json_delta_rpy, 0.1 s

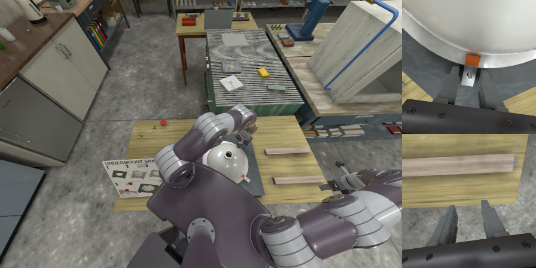R 481 -470 154, 0 0 -100, 70 -71 0, 42. L 500 38 69, 0 0 -100, 14 99 0, 35. Base. Head 34 60. Camera -1 35 941, 41 28 -87, 56 -83 0

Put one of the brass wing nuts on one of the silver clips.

{"right": {"position": {"x": -0.4, "y": -0.8, "z": 0.2}, "rotation": {"roll": 0.0, "pitch": 0.0, "yaw": 3.9}}, "left": {"position": {"x": -1.1, "y": 7.4, "z": 10.4}, "rotation": {"roll": -0.2, "pitch": 0.4, "yaw": 0.5}, "grip": 0.33}}
